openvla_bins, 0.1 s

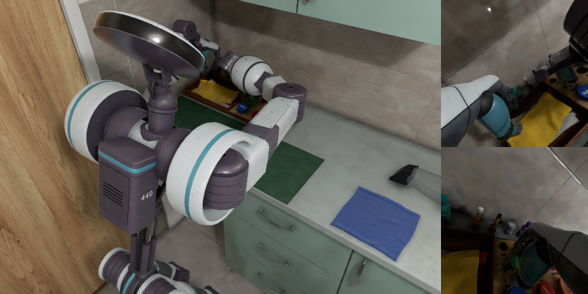R 149 -246 1701, 5 75 66, 92 -29 25, 40, tips 21 28 153, 30 88 154, 6 88 155. L -47 -396 1720, 4 75 67, -77 45 -45, 31, tips 21 -32 153, 30 -84 155, 6 -84 154. Base. Camera 1004, -5 -75 -66

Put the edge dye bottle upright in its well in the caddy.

128 123 123 128 128 128 86 128 128 128 128 128 128 128 128 128 132 129 127 128 130 130 66 128 128 128 128 128 128 128 128 128 128 128 128
